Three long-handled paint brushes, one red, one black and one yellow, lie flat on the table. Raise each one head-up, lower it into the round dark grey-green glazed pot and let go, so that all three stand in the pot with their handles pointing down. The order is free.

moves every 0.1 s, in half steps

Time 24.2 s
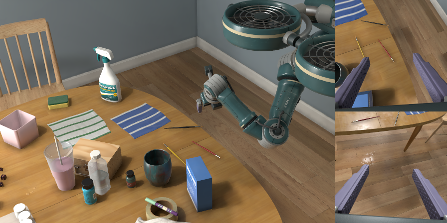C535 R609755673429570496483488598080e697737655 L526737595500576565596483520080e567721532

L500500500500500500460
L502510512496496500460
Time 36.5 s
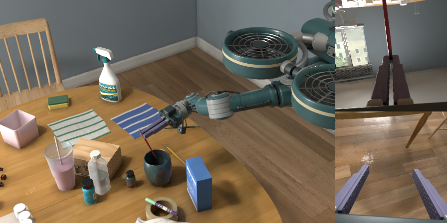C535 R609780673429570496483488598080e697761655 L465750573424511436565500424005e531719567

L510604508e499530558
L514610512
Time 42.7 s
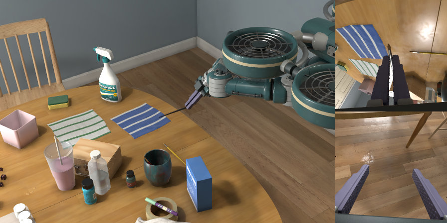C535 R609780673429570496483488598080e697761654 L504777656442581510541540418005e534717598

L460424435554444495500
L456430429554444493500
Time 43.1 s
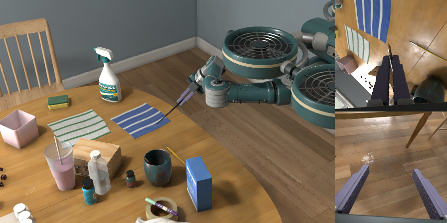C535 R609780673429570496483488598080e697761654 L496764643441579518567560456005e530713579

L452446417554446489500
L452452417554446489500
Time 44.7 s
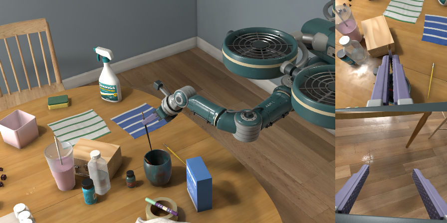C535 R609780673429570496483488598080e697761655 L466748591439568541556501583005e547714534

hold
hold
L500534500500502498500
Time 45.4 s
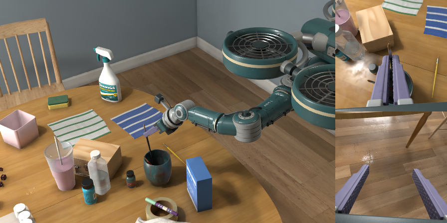C535 R609780673429570496483488598080e697761655 L467761591440569541557500582005e547714534

L508594494e492512510
L506570496
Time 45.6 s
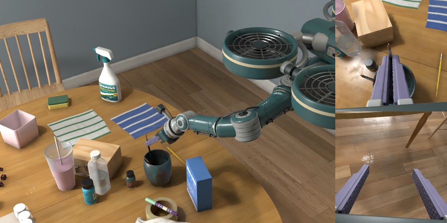C535 R609780673429570496483488598080e697761655 L468773590440569541557500582005e547715534

L506548498
L504524498
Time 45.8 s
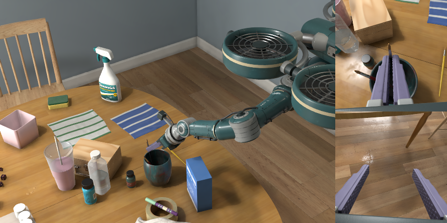C535 R609780673429570496483488598080e697761655 L468778590440569541557500582005e546716535

L502512498500500498511
L500502500
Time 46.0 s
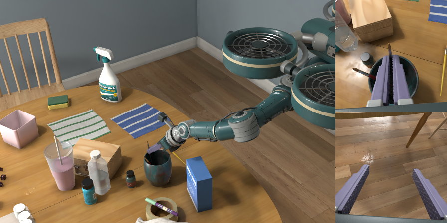C535 R609780673429570496483488598080e697761655 L468780589440569541557500582005e546716535

hold
hold
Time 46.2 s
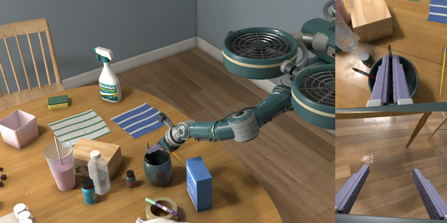C535 R609780673429570496483488598080e697761655 L468780589441569542557500582005e546716536

hold
hold
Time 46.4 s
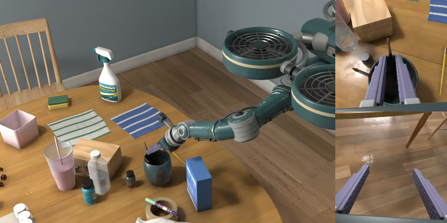C535 R609780673429570496483488598080e697761655 L468780589441569541557500582016e546716536

hold
hold
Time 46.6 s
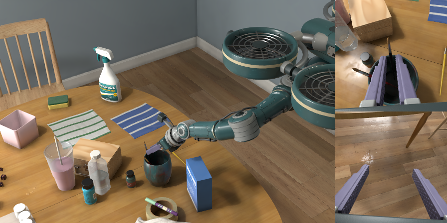C535 R609780673429570496483488598080e697761655 L468780589441569541557500582016e546716536

hold
L512480502
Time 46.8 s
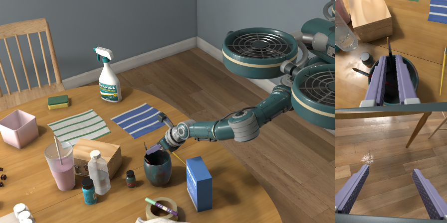C535 R609780673429570496483488598080e697761655 L468780589441569541557500582016e546716536

L526462509498504498500
L539456541490512492500
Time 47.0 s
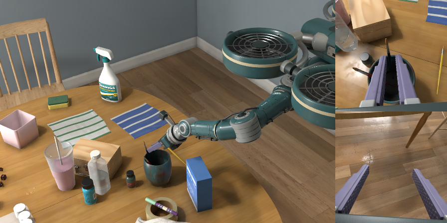C535 R609780673429570496483488598080e697761655 L470776590441569542558500582016e547715534

L542468577482522484510
L535488609480526483500
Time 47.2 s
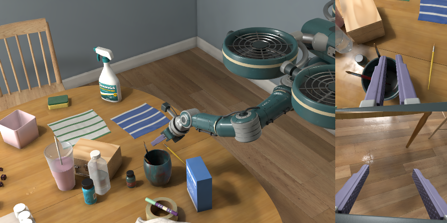C535 R609780673429570496483488598080e697761655 L475773596447574541563502578016e546714535

L527508617482526482500
L521530618484524484500
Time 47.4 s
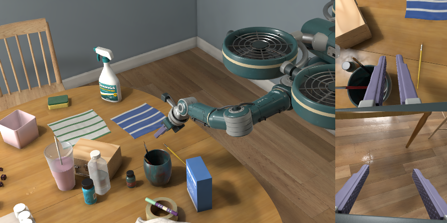C535 R609780673429570496483488598080e697761655 L477773607455579540569503572022e540714542

L517544614486524484500
L515558604486524486500
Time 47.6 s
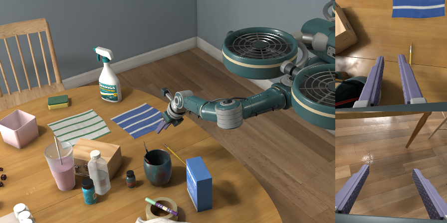C535 R609780673429570496483488598080e697761655 L479777618462584539575502566026e535714552

L510570596488522486500
L508586582490520488500
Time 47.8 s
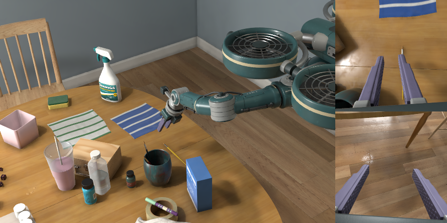C535 R609780673429570496483488598080e697761655 L480782625468586538579502562026e531715563

L506596566492516490500
L503588540
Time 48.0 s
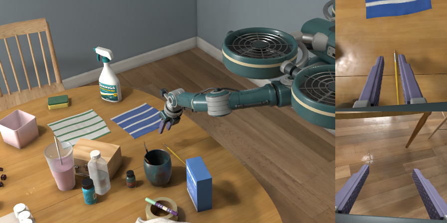C535 R609780673429570496483488598080e697761655 L481792635475589537583500555026e530719573

L501574520
L496544506
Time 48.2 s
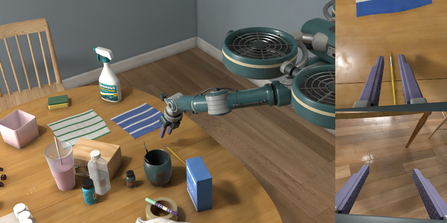C535 R609780673429570496483488598080e697761655 L481800637476590537584500554026e531723579

hold
hold
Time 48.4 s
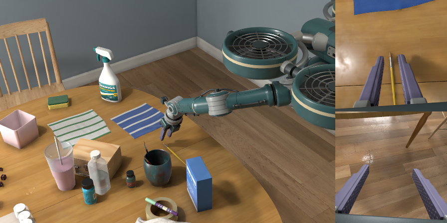C535 R609780673429570496483488598080e697761655 L481802638476590537584500554026e531725580

hold
L500500498
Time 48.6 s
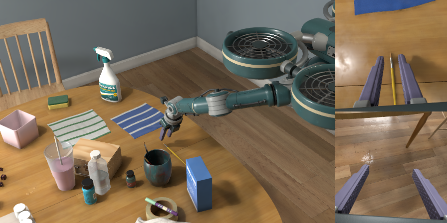C535 R609780673429570496483488598080e697761655 L481802638476590537584500554026e531725580

hold
hold
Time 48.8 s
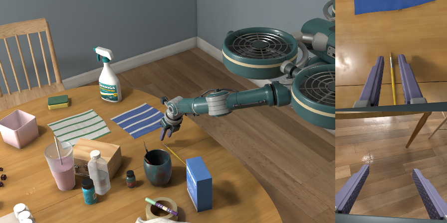C535 R609780673429570496483488598080e697761655 L481802637476590537584500554026e531724580

L498526500
L498548498
